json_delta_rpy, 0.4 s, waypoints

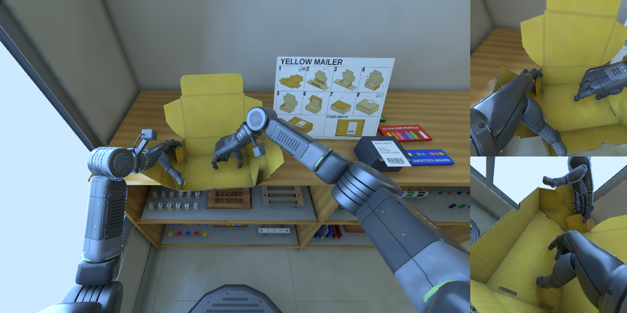R 524 29 17, 1 1 -100, -5 100 1, 46, tips 14 3 124, 15 85 126, 6 44 72, -10 41 64, -21 40 58. L 488 166 73, 6 -64 -76, -96 -24 12, 96, tips 15 36 106, 23 -129 107, 3 -133 106, -13 -131 105, -30 -123 85. Base. Head 0 47. Camera 86 0 571, 66 0 -75, 0 -100 0

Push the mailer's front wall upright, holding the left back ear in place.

{"right": {"position": {"x": -1.8, "y": -0.9, "z": -9.0}, "rotation": {"roll": -0.6, "pitch": 0.3, "yaw": -0.1}, "grip": 0.49, "thumb": {"thumb_x": 1.4, "thumb_y": 1.3, "thumb_z": 0.3}, "index": {"index_x": 0.3, "index_y": 3.8, "index_z": -0.2}, "middle": {"middle_x": 0.0, "middle_y": 0.1, "middle_z": -0.6}, "ring": {"ring_x": -0.1, "ring_y": 0.0, "ring_z": 0.2}, "little": {"little_x": 0.1, "little_y": 0.0, "little_z": -0.6}}, "left": {"position": {"x": -17.6, "y": -4.8, "z": -15.4}, "rotation": {"roll": 1.3, "pitch": -6.3, "yaw": -2.6}, "thumb": {"thumb_x": -0.1, "thumb_y": 0.0, "thumb_z": 0.0}, "index": {"index_x": -4.1, "index_y": -0.5, "index_z": -0.1}, "middle": {"middle_x": 1.9, "middle_y": 5.0, "middle_z": 3.0}, "ring": {"ring_x": 0.1, "ring_y": -0.2, "ring_z": -0.1}, "little": {"little_x": -0.4, "little_y": -1.6, "little_z": -2.3}}}
